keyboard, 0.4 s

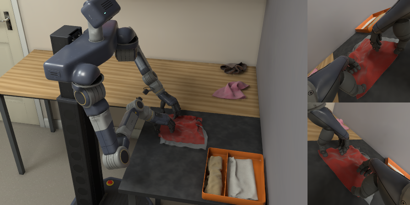R 41 1097 1461, 17 98 14, 97 -19 16, 47, tips 15 16 125, 21 78 125, 4 78 126, -13 78 122, -28 81 109. L 72 1102 1591, 7 99 -14, -87 13 48, 46, tips 15 -16 124, 21 -77 125, 4 -78 125, -12 -79 122, -27 -80 109. Base. Camera 1129, -1 54 84, 100 1 0

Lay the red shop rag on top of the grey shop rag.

R> d5 f9 w7 i1 l1 L> d2 r1
